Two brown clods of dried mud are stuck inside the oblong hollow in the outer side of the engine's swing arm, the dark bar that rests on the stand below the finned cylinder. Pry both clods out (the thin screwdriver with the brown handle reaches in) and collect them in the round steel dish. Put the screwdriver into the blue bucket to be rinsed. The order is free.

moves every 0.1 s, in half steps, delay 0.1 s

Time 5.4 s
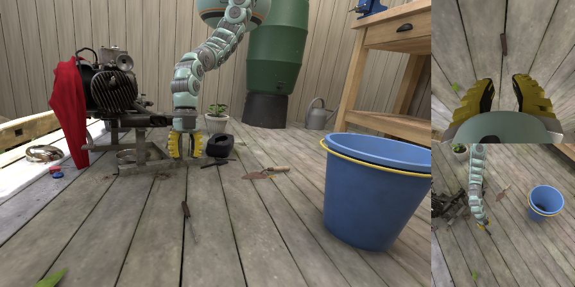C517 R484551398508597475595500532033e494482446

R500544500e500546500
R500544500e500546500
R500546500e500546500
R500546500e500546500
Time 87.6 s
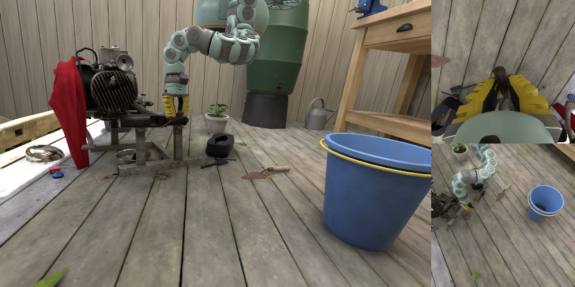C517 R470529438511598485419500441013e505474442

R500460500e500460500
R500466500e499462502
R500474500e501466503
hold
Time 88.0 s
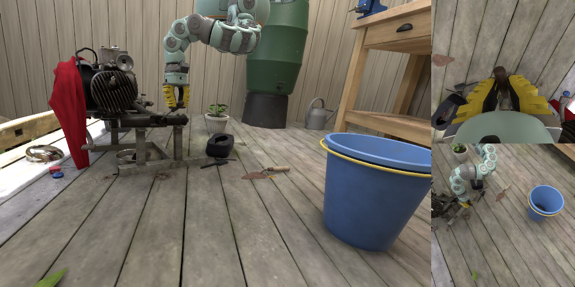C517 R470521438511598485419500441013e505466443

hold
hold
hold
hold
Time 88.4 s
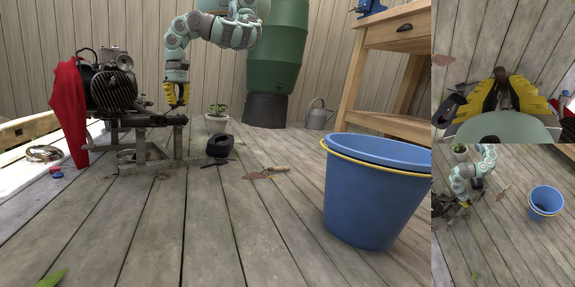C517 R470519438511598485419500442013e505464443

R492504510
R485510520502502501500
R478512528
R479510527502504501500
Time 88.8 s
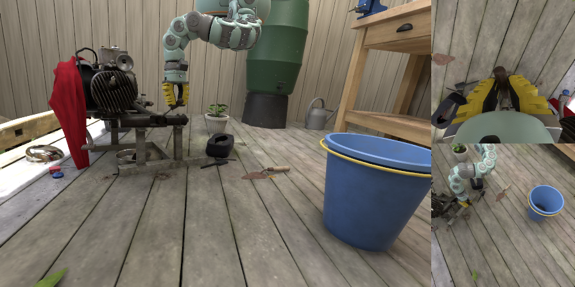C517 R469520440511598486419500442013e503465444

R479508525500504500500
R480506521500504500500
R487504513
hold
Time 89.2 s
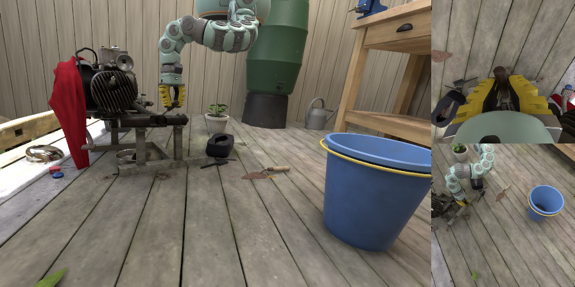C517 R464522445510598486417501444013e499467446

hold
R500498500
hold
hold
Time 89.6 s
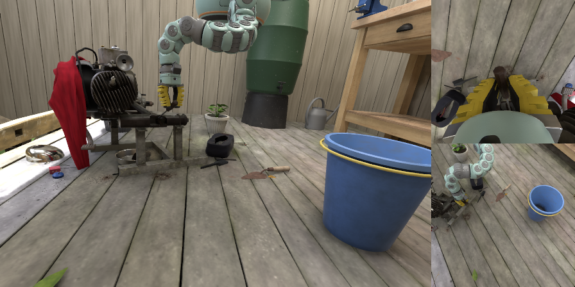C517 R464523445510599486417500444013e499467446

hold
R499500504
R496500505
R495500509
R493500508
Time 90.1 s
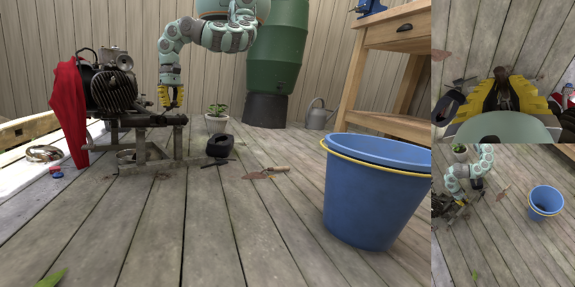C517 R463523446510598486417501444013e498467447

R495500509
R496500507
R496500507e494492498
R496500507e491490497
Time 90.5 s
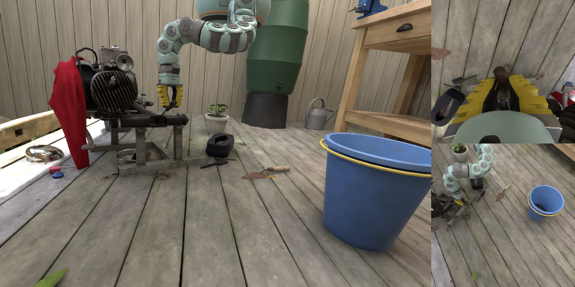C517 R462523448510598486417500444013e497468447

R495500509e492492499
R499500502
hold
hold
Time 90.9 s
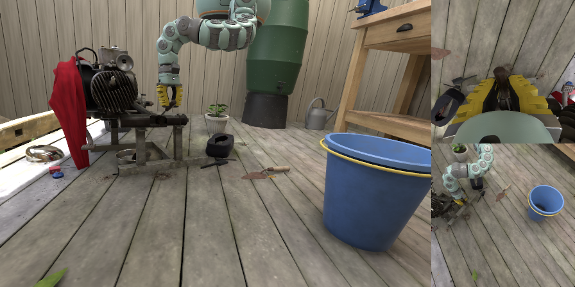C517 R462523448510599486417500444013e496466447

hold
hold
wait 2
R501504498
R501508496
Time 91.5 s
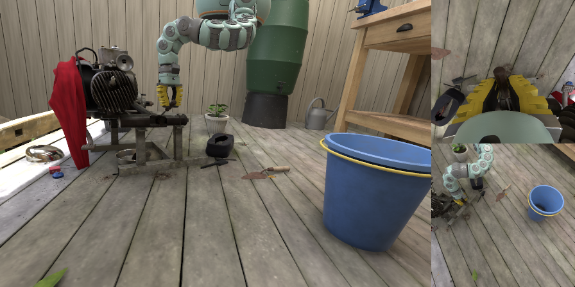C517 R462523448510599486417500444013e497466447

R504510495
R504508495
R504504495
R504504493
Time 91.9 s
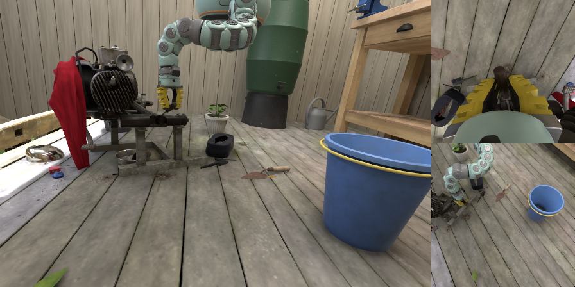C517 R463524447510599487417501444013e497466446

R504504493
R503504492
R502502494
R504502495
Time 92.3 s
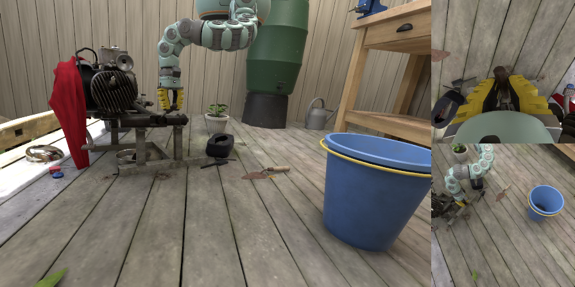C517 R463525445510599486417501444013e498466446

R503496497
R503490499
R500490500
hold
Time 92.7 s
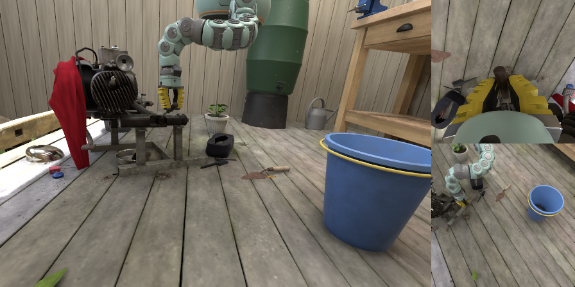C517 R464524445510599486417500444013e499466446

hold
hold
R496498501498500499500
R493498502
R491498503
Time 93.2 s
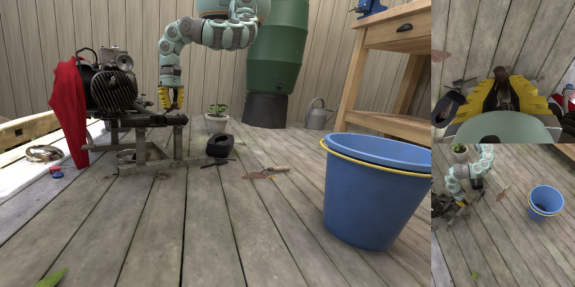C517 R464524445510598486417501444013e498466446

R492498506
R494498506
R496500507
R496500507
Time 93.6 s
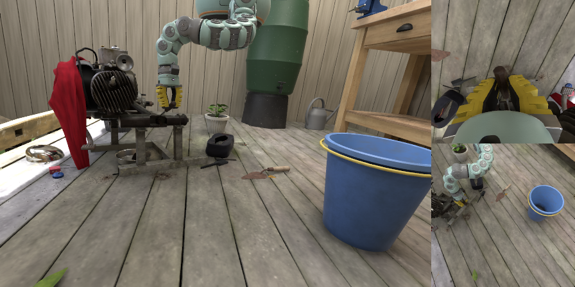C517 R462523446510598485417500444013e497466446

R496500507
R494498506
R496500507
R494500511
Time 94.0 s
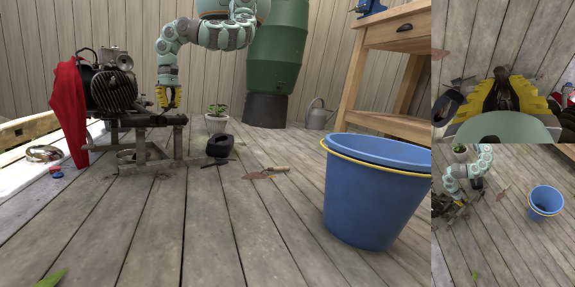C517 R461523447510598485417500444013e496466447

R500500500
hold
hold
R499500502
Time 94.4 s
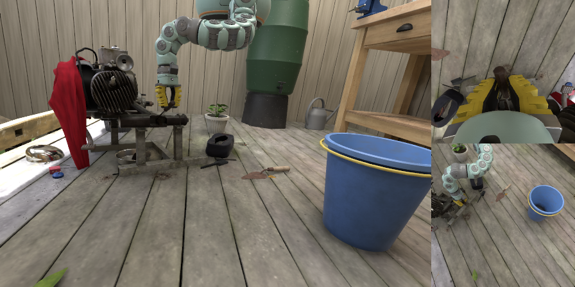C517 R461523447510598485417500444013e496466447

hold
hold
R500506500
R500510500
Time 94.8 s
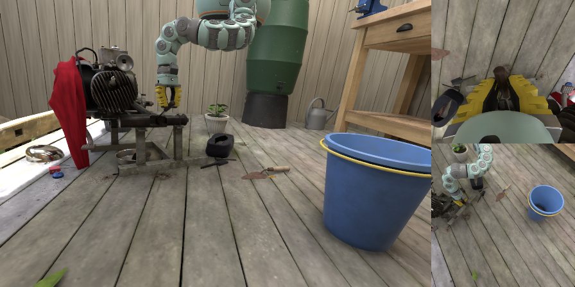C517 R461523447510598485417500444013e495466447

R502510501
R500508500
R500506500
R503504499
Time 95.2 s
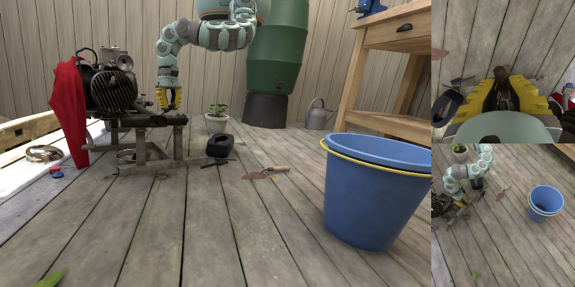C517 R462525447510598486417500444013e496467447

R503502497
R506502494
R507502492
R507502492
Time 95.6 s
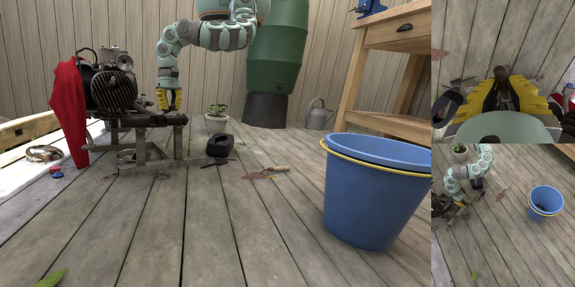C517 R462525446510599486417500444013e497467446

R506502494
R504500495
R503494497
R503486499
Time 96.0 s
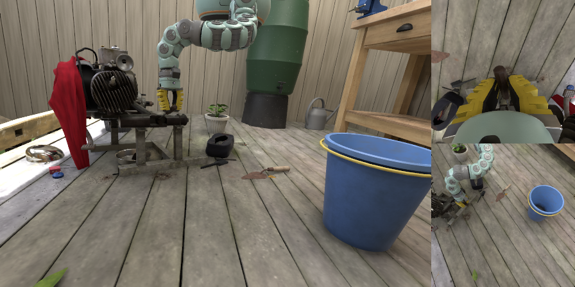C517 R463526445510598485417500444013e498467446

Re501504503
hold
hold
hold
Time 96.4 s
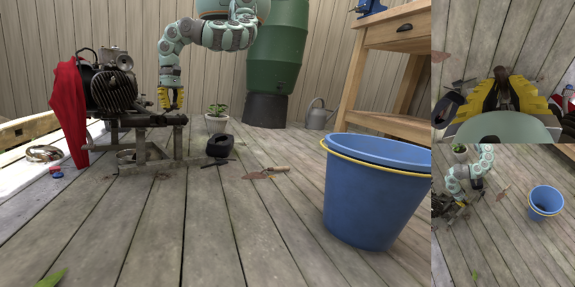C517 R464524445510598485417500444013e498467446

R497504489496500499500
R496508482497500497500
R496518482
R499524491
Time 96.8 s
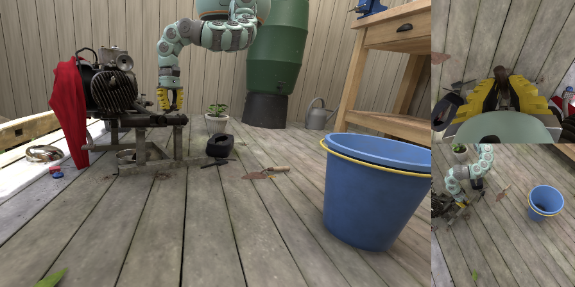C517 R463525443512598484417501444013e497467446

R504522499501500503500
R511514504
R513506506
R513502506
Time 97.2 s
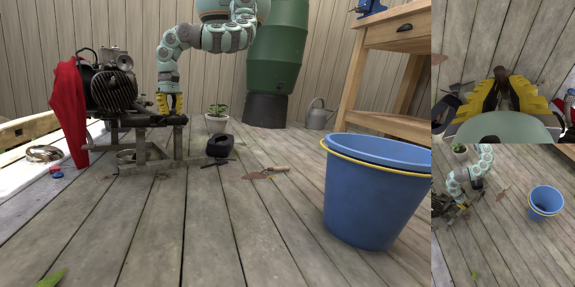C517 R464529442511598485417500444013e498469446

R511500506
R511500506
R502496501
R493490496
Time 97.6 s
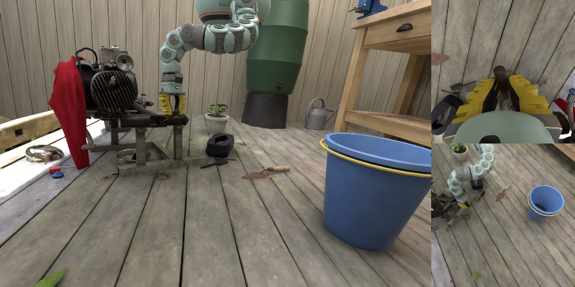C517 R466529443511598485417500444013e500469446

R487476494497500497500
R488468498495500496500
R489472509495500496500
R488484517
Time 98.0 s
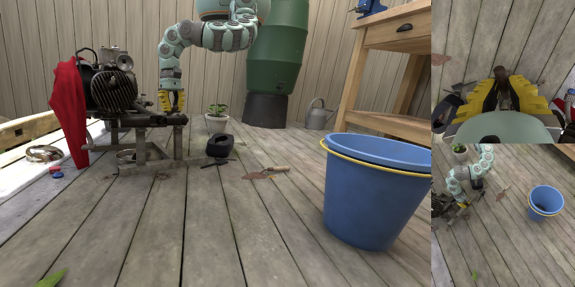C517 R465525443512598483417501444013e498467446

R491494514
hold
hold
hold
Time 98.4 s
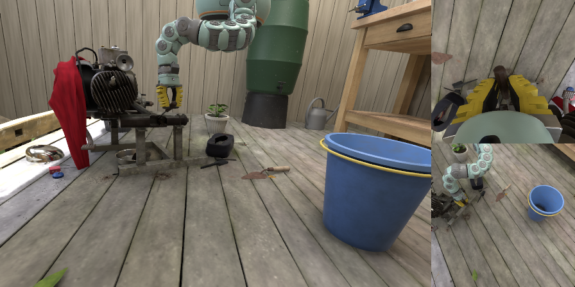C517 R463523445513598482417501444013e496467447

hold
R506508494501500503500
R513518485503500503500
R513526485503500503500
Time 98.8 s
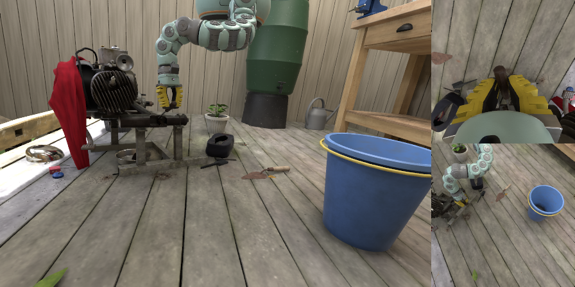C517 R463524445512598482417500444013e496467447

R509528491
R506522500501502503500
R509512503
R513504504502500501500
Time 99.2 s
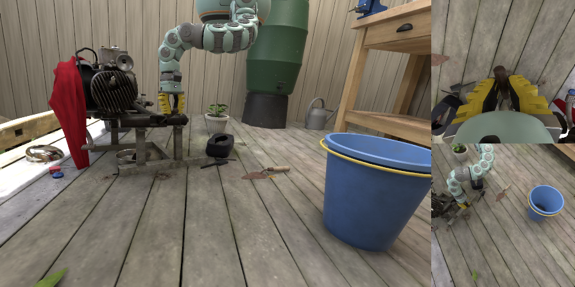C517 R465529442511598484417500444013e499469446

R514502503
R514500503
R510500501
R503500499
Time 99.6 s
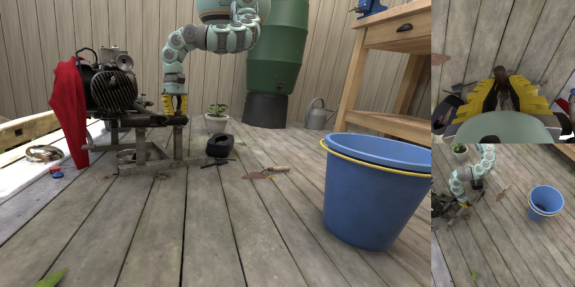C517 R468529443511598485417500444013e502469446

R493496496
R488482498498500499500
R487470502494500498500
R488470511495500496500
